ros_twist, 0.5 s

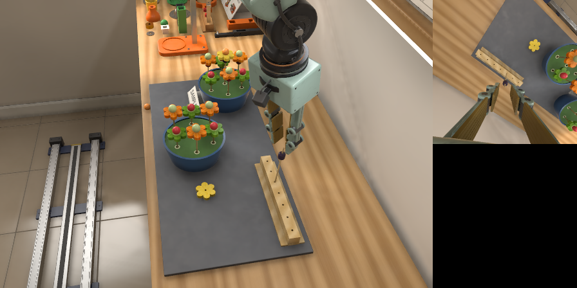R 806 254 1013, 17 11 -98, -50 87 1, 34. Camera 534 -356 1648, 12 69 -71, 99 -17 1

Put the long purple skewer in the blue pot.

twist: {linear: {x: 0.001, y: 0.001, z: -0.054}, angular: {x: 0.00, y: 0.00, z: 0.00}}
gripper: {position: 0.034}
